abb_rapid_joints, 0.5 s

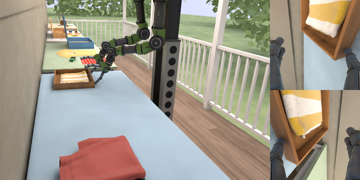R joints 5 -17 96 2 -57 -5, 496 -245 97, 88 -1 -48, 48 -1 88, 126, tips 0 -77 145, 12 74 146, -12 73 147. L joints -35 -8 88 -14 -62 38, 502 39 97, 88 -1 -47, -47 1 -88, 126, tips 0 75 145, 12 -74 147, -12 -74 146. Torso joints 797. Base. Camera 762 1746 598, -32 -89 -34, -95 32 4
T_ROB_R: MoveAbsJ [4.9,-17.2,95.8,1.7,-57.0,-4.5], vmax, fine, tool0;
T_ROB_R: g_MoveTo 126.1;
T_ROB_R: Set_thumb [0.0,-77.2,144.7];
T_ROB_R: Set_index [11.5,73.9,146.4];
T_ROB_R: Set_middle [-11.5,73.4,147.0];
T_ROB_L: MoveAbsJ [-34.8,-8.2,87.8,-13.7,-61.9,38.3], vmax, fine, tool0;
T_ROB_L: g_MoveTo 126.1;
T_ROB_L: Set_thumb [0.0,75.0,145.3];
T_ROB_L: Set_index [11.5,-73.9,146.7];
T_ROB_L: Set_middle [-11.5,-73.9,146.3];
Set_torso [797.4];
Set_base [0.0,0.0,0.0];

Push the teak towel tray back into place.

T_ROB_R: MoveAbsJ [4.6,-14.6,93.6,1.7,-57.1,-4.3], vmax, fine, tool0;
T_ROB_R: Set_thumb [0.0,-73.2,146.0];
T_ROB_R: Set_index [11.5,74.4,146.4];
T_ROB_R: Set_middle [-11.5,73.7,146.9];
T_ROB_L: MoveAbsJ [-33.2,-6.0,85.7,-13.1,-61.6,36.6], vmax, fine, tool0;
T_ROB_L: g_MoveTo 125.9;
T_ROB_L: Set_thumb [0.0,74.9,145.1];
T_ROB_L: Set_index [11.5,-74.3,146.6];
T_ROB_L: Set_middle [-11.5,-74.3,146.4];
Set_base [0.0,-0.1,0.0];
